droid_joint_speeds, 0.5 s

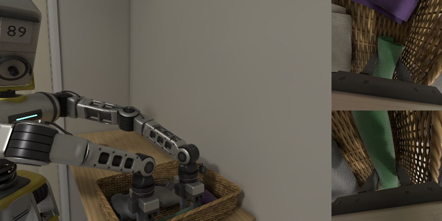R joints 93 -5 -121 59 -77 66 12, 521 19 33, 10 -8 -99, 75 -65 12, 46. L joints 84 10 -108 34 105 -68 -108, 628 146 34, 9 -8 -99, 76 -64 12, 46. Torso joints 444. Base. Camera 742 -517 532, -30 93 -21, 95 31 4

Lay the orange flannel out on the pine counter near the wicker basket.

[0.02, -0.03, -0.02, 0.00, -0.02, 0.01, 0.03, 0.49, 0.02, 0.05, 0.01, 0.09, -0.01, 0.05, 0.02, 0.49, 0.000, 0.000, 0.000, 0.000]
